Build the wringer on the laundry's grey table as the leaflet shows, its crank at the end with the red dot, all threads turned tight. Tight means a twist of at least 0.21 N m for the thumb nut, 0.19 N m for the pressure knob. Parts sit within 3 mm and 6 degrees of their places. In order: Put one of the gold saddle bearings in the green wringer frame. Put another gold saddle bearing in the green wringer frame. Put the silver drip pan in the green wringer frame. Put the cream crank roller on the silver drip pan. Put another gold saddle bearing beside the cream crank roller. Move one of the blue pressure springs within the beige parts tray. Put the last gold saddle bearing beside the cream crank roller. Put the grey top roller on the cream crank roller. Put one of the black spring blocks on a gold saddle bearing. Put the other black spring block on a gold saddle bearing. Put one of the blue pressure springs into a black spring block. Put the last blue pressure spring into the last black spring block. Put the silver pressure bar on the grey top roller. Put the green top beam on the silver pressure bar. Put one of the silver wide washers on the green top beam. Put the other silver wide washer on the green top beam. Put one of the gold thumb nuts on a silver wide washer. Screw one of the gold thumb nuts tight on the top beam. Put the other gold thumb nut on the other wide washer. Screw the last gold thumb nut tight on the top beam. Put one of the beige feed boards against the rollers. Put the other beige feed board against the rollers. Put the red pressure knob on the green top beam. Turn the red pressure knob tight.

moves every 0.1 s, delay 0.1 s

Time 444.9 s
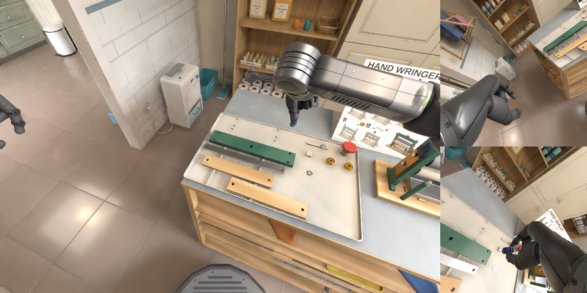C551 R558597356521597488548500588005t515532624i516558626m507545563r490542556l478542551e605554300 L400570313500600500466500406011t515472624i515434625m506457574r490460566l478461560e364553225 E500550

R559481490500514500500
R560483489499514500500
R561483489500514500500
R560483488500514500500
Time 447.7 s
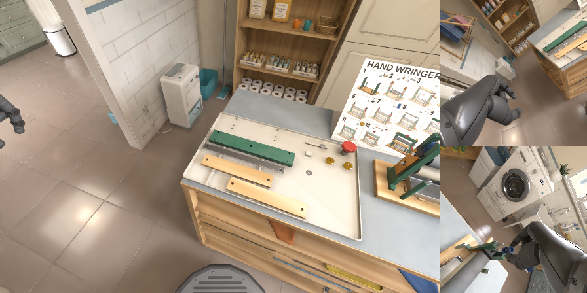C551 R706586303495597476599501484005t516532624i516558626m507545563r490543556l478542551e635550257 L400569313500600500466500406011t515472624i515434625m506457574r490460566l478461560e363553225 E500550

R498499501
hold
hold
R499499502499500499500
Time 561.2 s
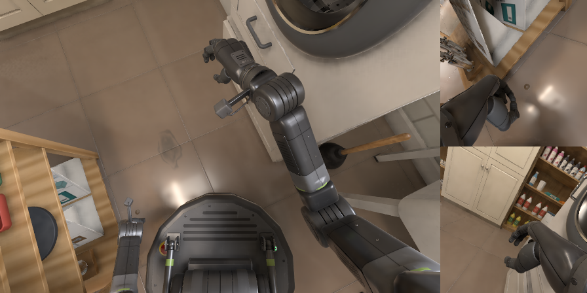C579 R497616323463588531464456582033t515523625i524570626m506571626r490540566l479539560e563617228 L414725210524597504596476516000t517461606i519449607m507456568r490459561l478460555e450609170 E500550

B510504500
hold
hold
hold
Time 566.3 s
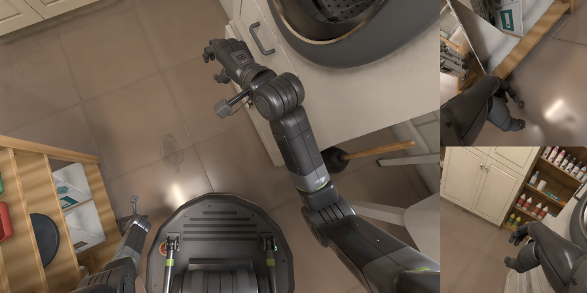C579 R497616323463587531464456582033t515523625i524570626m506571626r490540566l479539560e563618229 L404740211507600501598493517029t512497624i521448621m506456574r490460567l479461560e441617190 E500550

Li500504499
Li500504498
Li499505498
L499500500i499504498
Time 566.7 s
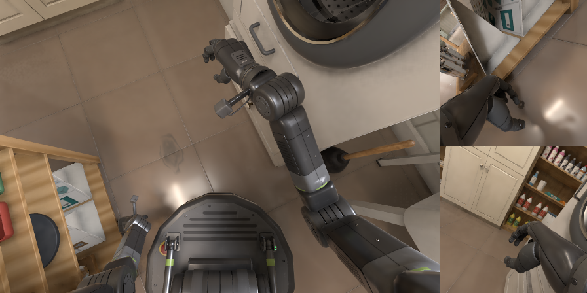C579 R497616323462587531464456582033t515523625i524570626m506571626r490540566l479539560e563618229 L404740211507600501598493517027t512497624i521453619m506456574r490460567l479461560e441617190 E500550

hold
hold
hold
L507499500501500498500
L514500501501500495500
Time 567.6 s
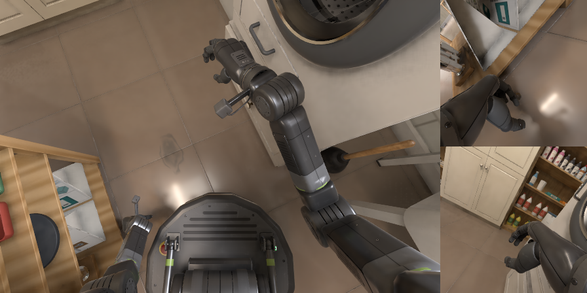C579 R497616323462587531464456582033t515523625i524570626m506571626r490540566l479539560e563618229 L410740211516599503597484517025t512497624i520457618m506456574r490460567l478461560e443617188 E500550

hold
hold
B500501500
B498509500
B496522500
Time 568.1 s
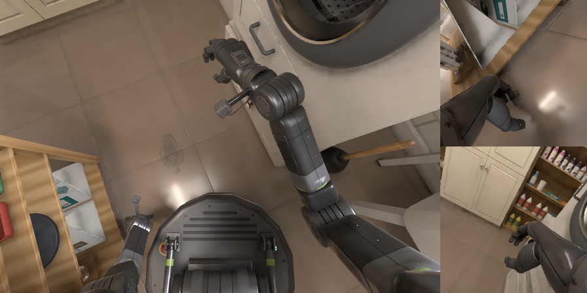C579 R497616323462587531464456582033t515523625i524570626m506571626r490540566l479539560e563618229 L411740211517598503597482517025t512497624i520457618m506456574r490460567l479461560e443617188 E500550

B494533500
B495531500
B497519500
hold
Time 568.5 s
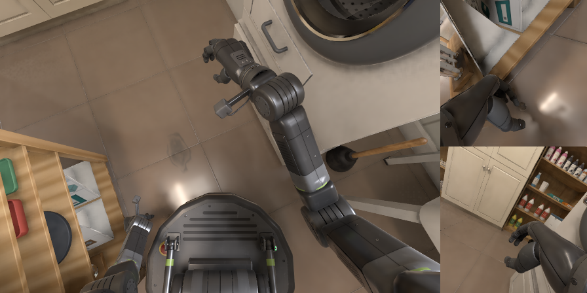C579 R497616323463588531464456582033t515523625i524570626m506571626r490540566l479539560e563618229 L412741211518598503597482517025t512497624i520457618m506456574r490460567l478461560e444617188 E500550

hold
hold
hold
hold
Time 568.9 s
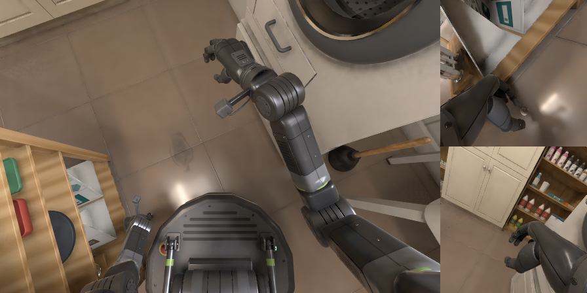C579 R497616323462587531464456582033t515523625i524570626m506571626r490540566l479539560e562618229 L411740211517598503597483517025t512497624i520457618m506456574r490460567l478461560e443617188 E500550

L500499500
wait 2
L499504500
L498509499
L497511500
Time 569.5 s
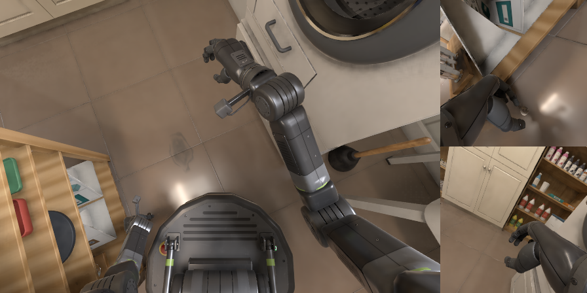C579 R497616323462587531464456582033t515523625i524570626m506571626r490540566l479539560e563618229 L411741211517598503597482517025t512497624i520457618m506456574r490460567l478461560e443617189 E500550

L498509499500500499500
L499506500
L500504500
L500504500
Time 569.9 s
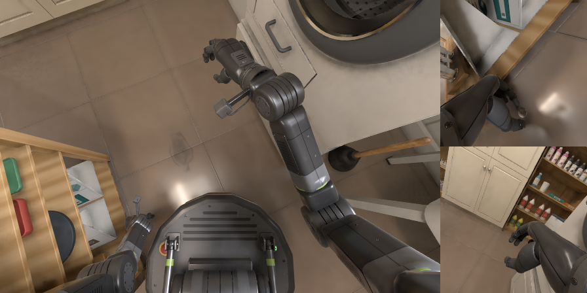C579 R497616323463587531464456582033t515523625i524570626m506571626r490540566l479539560e563618229 L411745211518598503597482517025t512497624i520457618m506456574r490460567l478461560e440618196 E500550

L500504500
L500504500
L500503500
hold
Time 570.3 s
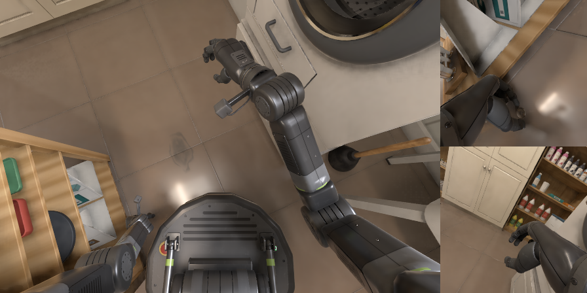C579 R497616323462587531464456582033t515523625i524570626m506571626r490540566l479539560e563618229 L410747211518598503597482517025t512497624i520458617m506456574r490460567l478461560e437619205 E500550

hold
Lt500498501
Lt501496501i501497502
Lt501494501i501496503
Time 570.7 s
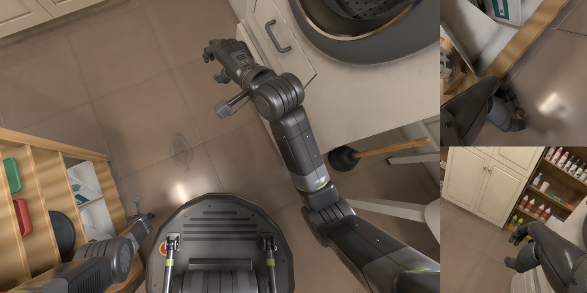C579 R497616323462587531464456582033t515523625i524570626m506571626r490540566l479539560e562618229 L410747211518598503597481517025t512498624i520459616m506456574r490460567l478461560e436619206 E500550

Lt501495501i501495503
hold
Lt502484500
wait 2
Li500495503
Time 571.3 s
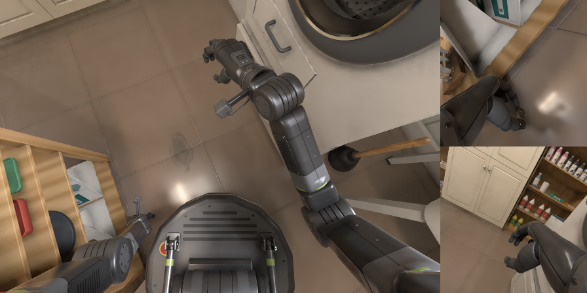C579 R497616323462587531464456582033t515523625i524570626m506571626r490540566l479539560e562618229 L410747211520598504597480517024t512497625i520458616m506456574r490460567l478461560e436619206 E500550

hold
hold
Lt502488501
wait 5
L502499500500499501500
L502499500500499500500
L502499500500500499500
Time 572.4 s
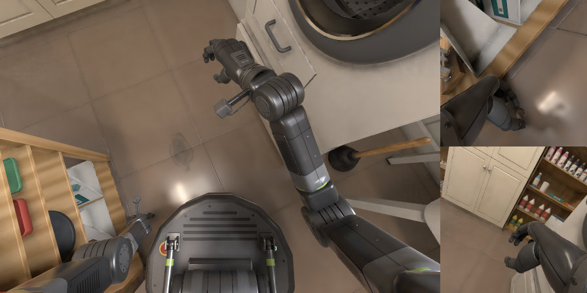C579 R497616323462587531464456582033t515523625i524570626m506571626r490540566l479539560e562618229 L410747211520598504596479517024t512497625i520459616m506456574r490460567l478461560e436619206 E500550

Li500498502
hold
Lt502491500
hold
hold
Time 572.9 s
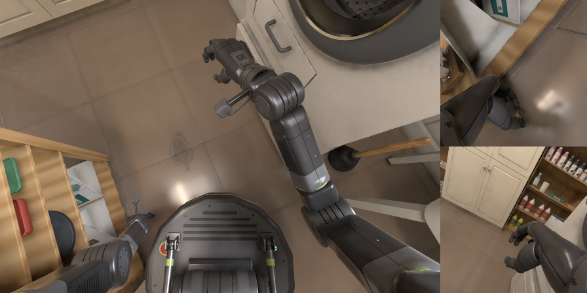C579 R497616323462587531464456582033t515523625i524570626m506571626r490540566l479539560e562618229 L410747211522597504596478517022t513495625i520459616m506456574r490460567l478461560e436619204 E500550

L501499500500500500500i501497502
L501499500500500499500
L501499500500500498500
L501499501500500497500
hold
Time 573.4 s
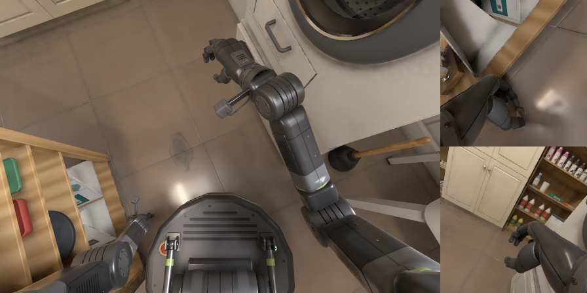C579 R497616323462587531464456582033t515523625i524570626m506571626r490540566l479539560e563618229 L410747211524597504596476517020t513493625i520459616m506456574r490460567l478461560e436619203 E500550

L501500501501500498500t501494500i500498502
hold
Lt501494500i500497502
Li500495503
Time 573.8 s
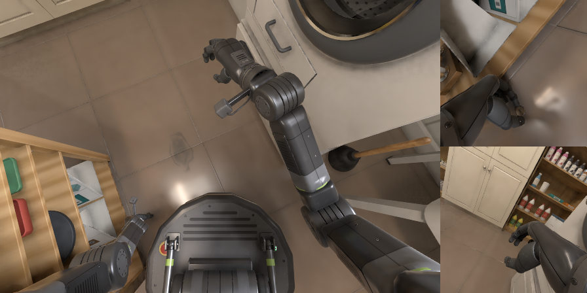C579 R497616323462587531464456582033t515523625i524570626m506571626r490540566l479539560e562618229 L410747211527596505595473517017t514490625i520459616m506456574r490460567l478461560e435619203 E500550

Lt501493500i500494503
hold
L501499500
hold
Li500499501
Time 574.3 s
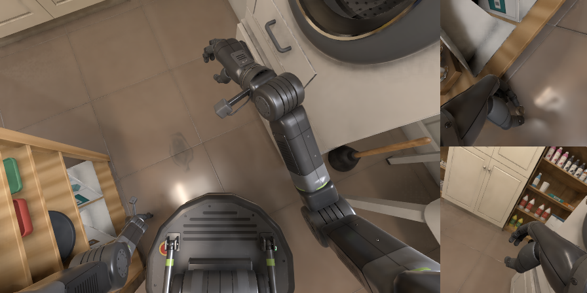C579 R497616323462587531464456582033t515523625i524570626m506571626r490540566l479539560e562618229 L410747211527596505595472517016t513489625i520458616m506456574r490460567l478461560e435619202 E500550

Lt501493500
L501499500500500500500
L501500500500500499500
L501500500500500498500
L501500500500500498500t501492500i500498502
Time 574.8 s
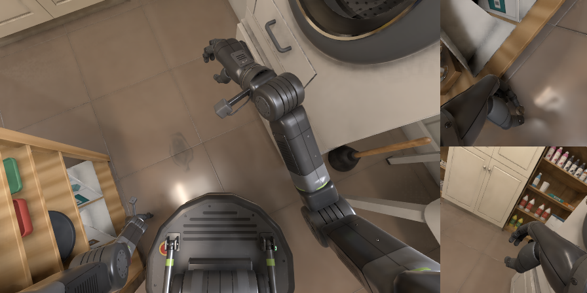C579 R497616323462587531464456582033t515523625i524570626m506571626r490540566l479539560e563618229 L410747211528596506594472517016t513489625i520459616m506456574r490460567l478461560e435619202 E500550

L501500500500500498500
L501500500500500498500
L501500500500500498500
Li500495503
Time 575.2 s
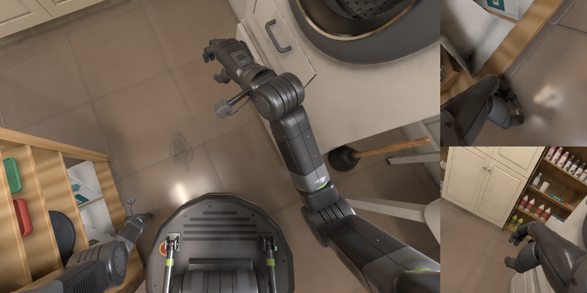C579 R497616323462587531464456582033t515523625i524570626m506571626r490540566l479539560e562618229 L410748211531595506593468517015t513488625i520460616m506456574r490460567l478461560e434619204 E500550

hold
Lt501492500
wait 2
L502499500
L502498500
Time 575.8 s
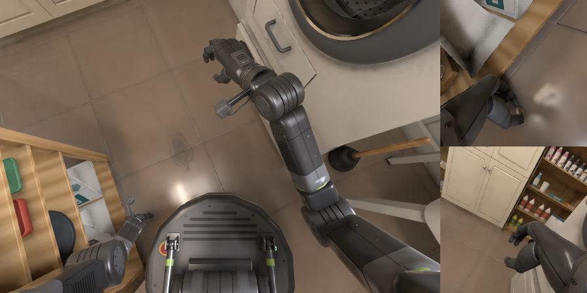C579 R497616323462587531464456582033t515523625i524570626m506571626r490540566l479539560e562618229 L410748211532595506593467517014t513488625i520460615m506456574r490460567l478461560e433619204 E500550

L502497500i501494503
L501496500
L500495500i501495503
L500494500t501494500i500497502
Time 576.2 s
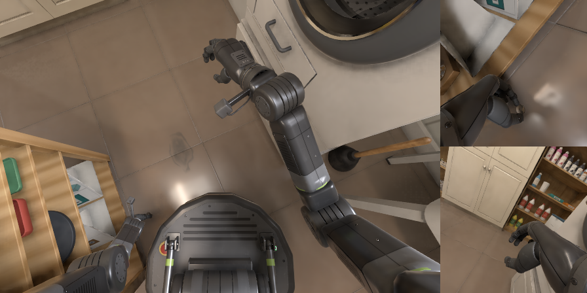C579 R497616323463587531464456582033t515523625i524570626m506571626r490540566l479539560e563618229 L411747211532595506593467517012t513483625i520456617m506456574r490460567l478461560e435618200 E500550

L500492500t501495500i500501501
L501491499
Li500502499
hold
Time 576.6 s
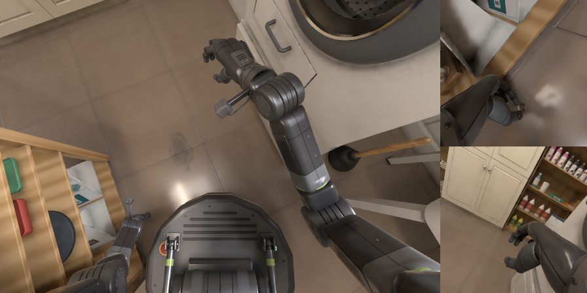C579 R497616323462587531464456582033t515523625i524570626m506571626r490540566l479539560e563618229 L411744211532595506593468517007t514478625i521456619m506456574r490460567l478461560e436617193 E500550

L500499500
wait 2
Li500501500
hold
Lt505512500i499502498
Lt505513500i500501499
Lt505513500i500501499
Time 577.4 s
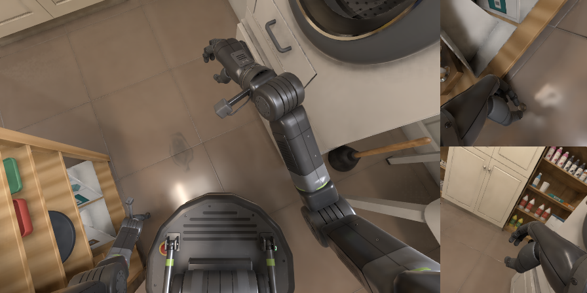C579 R497616323463587531464456582033t515523625i524570626m506571626r490540566l479539560e563618229 L411744211532595506593468517007t515479626i520457618m506456574r490460567l478461560e436617192 E500550

Lt504512499i500501499
Lt504509499
Lt504507499
Lt504504500
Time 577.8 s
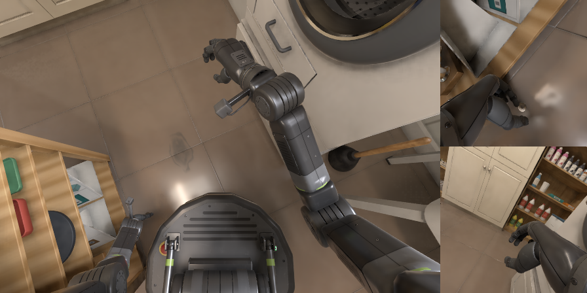C579 R497616323463587531464456582033t515523625i524570626m506571626r490540566l479539560e563618229 L411744211532595506593468517023t522496625i520459616m506456574r490460567l478461560e436617192 E500550

Lt502503500
Lt501503500
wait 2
L503498501500500501500
L507497503500500502500
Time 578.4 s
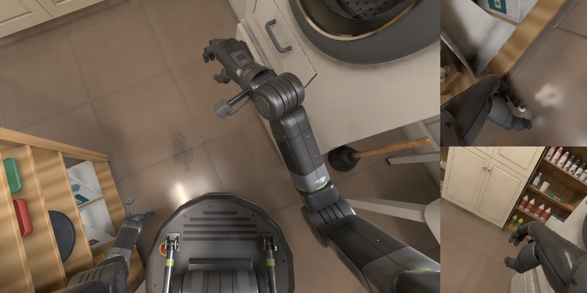C579 R497616323463587531464456582033t515523625i524570626m506571626r490540566l479539560e563618229 L411744211532595506593468517029t525502625i520459616m506456574r490460567l479461560e436617192 E500550

L510496504500500502500
L508496504500500502500
hold
L502499500
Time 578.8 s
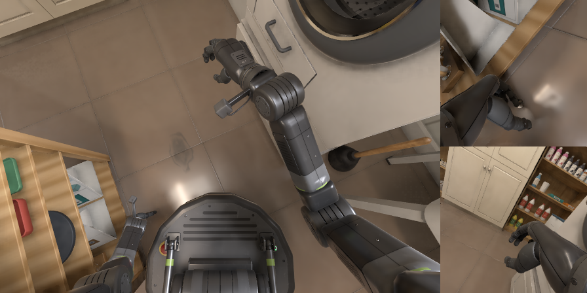C579 R497616323462587531464456582033t515523625i524570626m506571626r490540566l479539560e563618229 L414743212530595506594470517029t525502625i520459616m506456574r490460567l478461560e440617190 E500550

L500499499500500501500
hold
L500499500
hold
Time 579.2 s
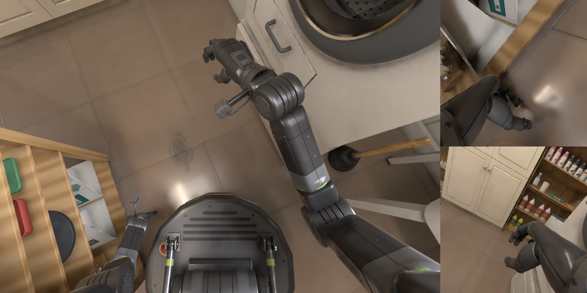C579 R497616323463587531464456582033t515523625i524570626m506571626r490540566l479539560e563618229 L414743212529596505594471517029t525502625i520459616m506456574r490460567l478461560e440617190 E500550

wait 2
B500501500
B497506500
B493514500
B492518500
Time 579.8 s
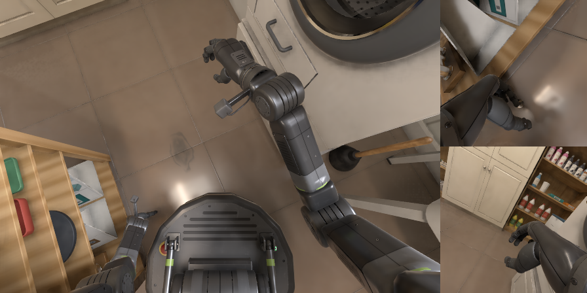C579 R497616323462587531464456582033t515523625i524570626m506571626r490540566l479539560e562617228 L413743212528596505594471517029t525502625i520459616m506456574r490460567l478461560e440617190 E500550

B495512500
hold
hold
hold
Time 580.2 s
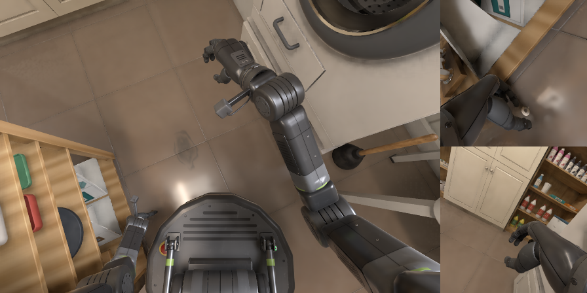C579 R497616323463587531464456582033t515523625i524570626m506571626r490540566l479539560e563618229 L414743213529596505594471517029t525502625i520459616m506456574r490460567l478461560e441617191 E500550

hold
hold
hold
hold
L499503500499500503500
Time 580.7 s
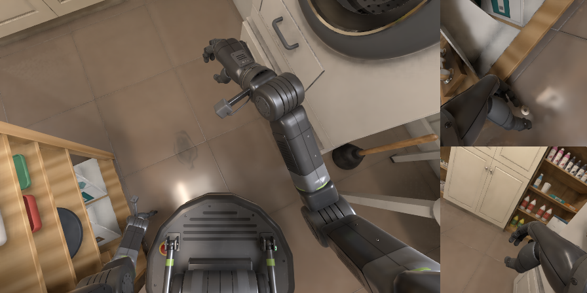C579 R497616323463587531464456582033t515523625i524570626m506571626r490540566l479539560e563618229 L414743212529596505594471517029t525502625i520459616m506456574r490460567l478461560e440617191 E500550

L500507501499500505500
L502508502
L502505501500500502500
L500503500
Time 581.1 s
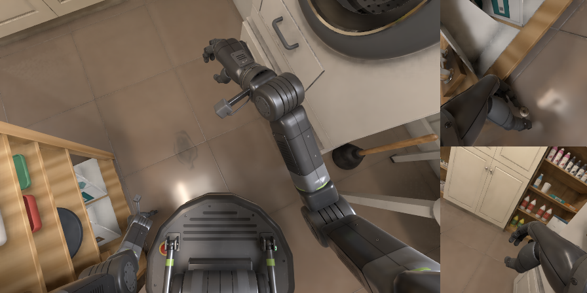C579 R497616323463587531464456582033t515523625i524570626m506571626r490540566l479539560e563618229 L414746213525597505595475517029t525502625i520459616m506456574r490460567l478461560e440619198 E500550

L500503500
L500504499
L500503500
hold
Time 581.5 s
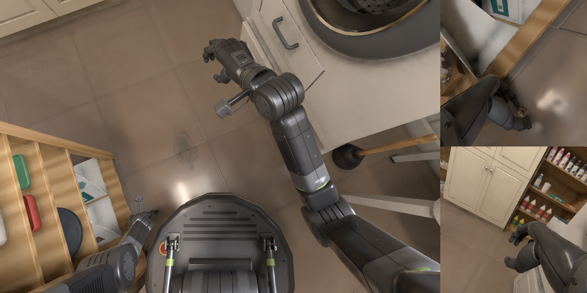C579 R497616323462587531464456582033t515523625i524570626m506571626r490540566l479539560e563618229 L414747213524597505596476517029t525502625i520459616m506456574r490460567l478461560e439619201 E500550

L500500500i500498501
Li500496503
Lt502501499
Lt501502499i500495503
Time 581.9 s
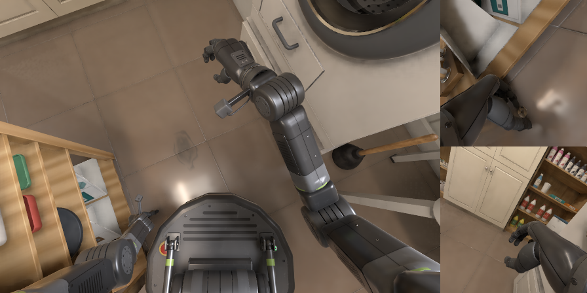C579 R497616323462587531464456582033t515523625i524570626m506571626r490540566l479539560e563618229 L414748213524597505596476517029t525502625i520460615m506456574r490460567l478461560e438619204 E500550

Lt501503499
Lt501499500i500496503
Lt499485501
Lt497487502
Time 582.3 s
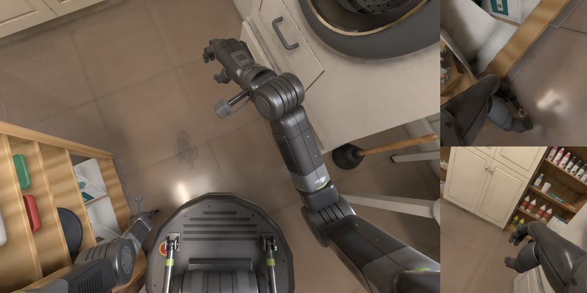C579 R497616323462587531464456582033t515523625i524570626m506571626r490540566l479539560e563618229 L414748213524597505596476517029t527503624i520461615m506456574r490460567l478461560e438619204 E500550

Lt495487502
Lt494487501
Lt493487501
Lt492487501
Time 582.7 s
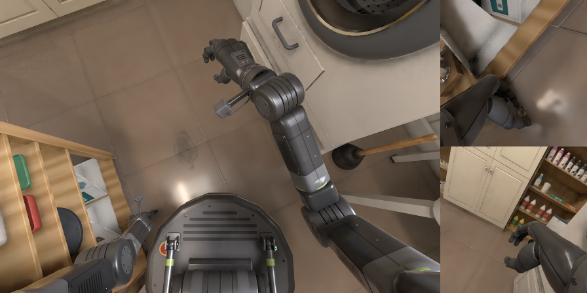C579 R497616323462587531464456582033t515523625i524570626m506571626r490540566l479539560e562618229 L414748213525597505595475517024t525497625i520461615m506456574r490460567l478461560e438619204 E500550

Lt492487501
hold
Lt494489501
hold
hold
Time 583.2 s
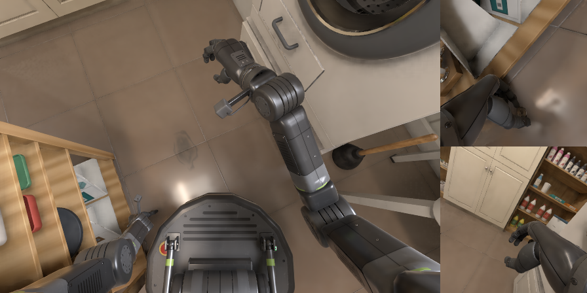C579 R497616323462587531464456582033t515523625i524570626m506571626r490540566l479539560e562618229 L414748213525597506595474517024t524497626i520461615m506456574r490460567l478461560e437619204 E500550

L501499499499501501500
L501500499499501500500
L501500499499501499500
L501499499500501498500
L501499499500500498500t500490501
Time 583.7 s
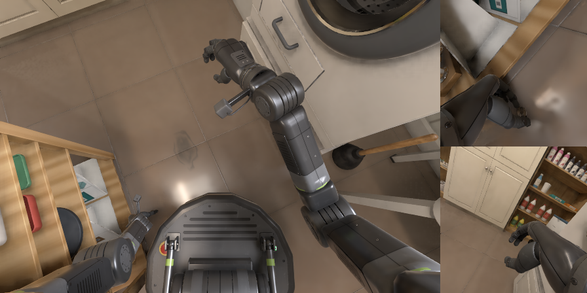C579 R497616323462587531464456582033t515523625i524570626m506571626r490540566l479539560e562618229 L414748213527596506595472517023t524497626i520461614m506456574r490460567l478461560e437619205 E500550

L501499499500500498500
Lt503493500
L501500499500501498500
L501500499500501498500i500495503
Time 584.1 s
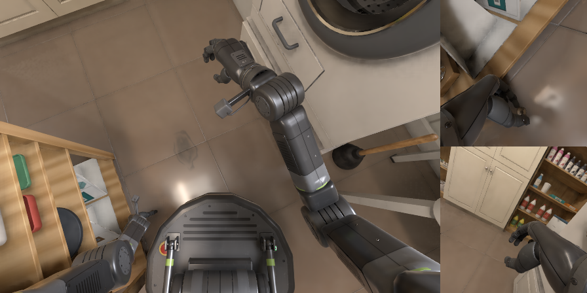C579 R497616323462587531464456582033t515523625i524570626m506571626r490540566l479539560e562618229 L414748213530595506594469517021t523494626i520461615m506456574r490460567l478461560e437619203 E500550

L501500499500500497500t502495500
hold
Lt500495500
Lt499494500i500497502
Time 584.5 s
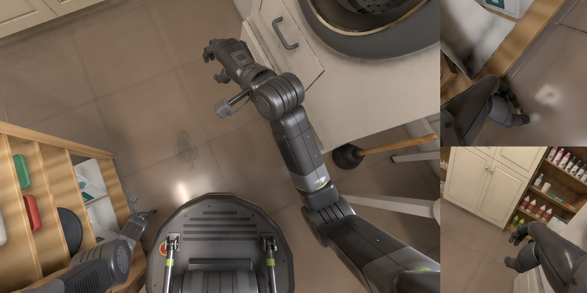C579 R497616323462587531464456582033t515523625i524570626m506571626r490540566l479539560e562618229 L414748213534594507593466516019t525493626i520461614m506456574r490460567l478461560e436619203 E500550

Lt498494500
Lt498493500
hold
hold
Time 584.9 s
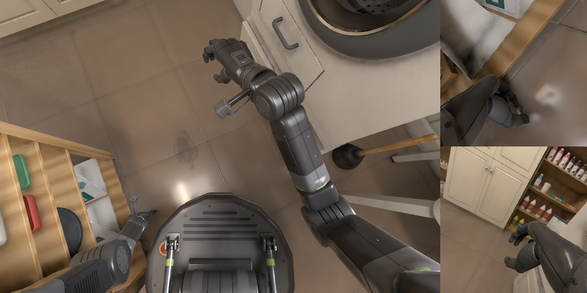C579 R497616323462587531464456582033t515523625i524570626m506571626r490540566l479539560e562618229 L414748213534594507593466516017t524491626i520461614m506456574r490460567l478461560e436619203 E500550

L501499499
hold
hold
Lt501494500
